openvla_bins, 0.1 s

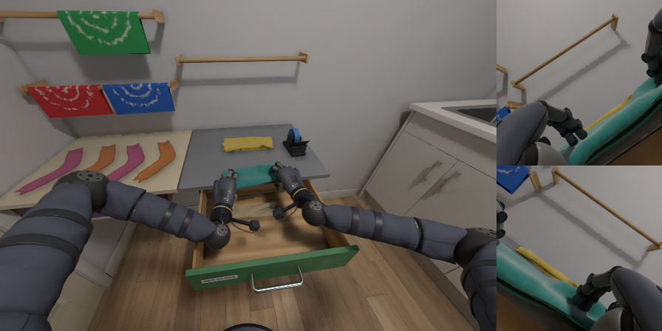R 107 50 658, -24 7 97, -20 -98 2, 45, tips 15 17 124, 23 77 125, 6 77 125, -10 40 66, -21 39 60. L -54 72 637, 7 -7 100, -2 100 7, 45, tips 15 -17 125, 24 -77 125, 7 -77 125, -10 -40 66, -21 -39 60. Base. Head 0 39. Camera 1256, 0 -78 -63

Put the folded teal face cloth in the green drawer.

128 129 129 128 128 128 118 128 128 128 128 128 128 128 128 128 128 128 128 128 128 128 128 128 128 128 128 128 118 128 128 128 128 128 128 128 128 128 128 128 128 128 128 128 128 128 128 128 128
